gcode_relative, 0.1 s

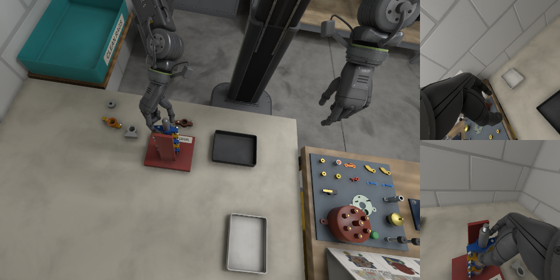R 560 -367 204, 33 37 -87, 74 -67 0, 25, tips 12 13 105, 12 65 105, 5 36 62, -8 34 55, -17 33 50. L 544 1 360, 0 0 -100, -100 0 0, 26, tips 12 -13 105, 13 -65 105, 5 -37 62, -9 -34 56, -18 -33 50. Base. Camera 823 -266 748, -40 5 -91, -11 99 11

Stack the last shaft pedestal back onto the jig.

T1 G91 G1 X-10.0 Y-17.0 Z2.1 A0.0 B0.0 C-1.3 S25.3
